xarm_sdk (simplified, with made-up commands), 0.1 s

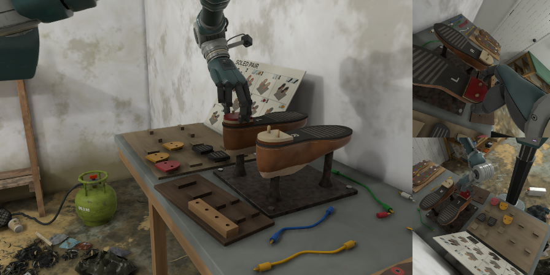R 530 -145 1001, 3 -3 -100, -9 -100 3, 70, tips 14 4 125, 24 89 126, 7 89 125, -10 40 66, -21 39 59. Base. Camera 51 -860 1226, 46 83 -32, 87 -49 0
arm.set_servo_cartesian([529.9, -145.2, 1001.4, 178.2, -2.1, -5.3])
arm.set_gripper_position(620)
arm.move_thumb(14.5, 3.9, 124.6)
arm.move_index(24.1, 89.0, 125.8)
arm.move_middle(6.6, 88.8, 125.2)
arm.move_ring(-9.8, 40.0, 65.7)
arm.move_little(-21.4, 39.3, 59.2)
base.move(0.0, 0.0, 0.0)

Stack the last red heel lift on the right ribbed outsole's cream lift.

arm.set_servo_cartesian([528.7, -144.4, 1011.7, 178.3, -2.1, -5.3])
arm.move_thumb(14.6, 3.7, 124.5)
arm.move_index(24.1, 88.8, 125.8)
arm.move_middle(6.6, 89.0, 125.2)
arm.move_ring(-9.8, 40.0, 65.6)
arm.move_little(-21.2, 39.3, 59.3)
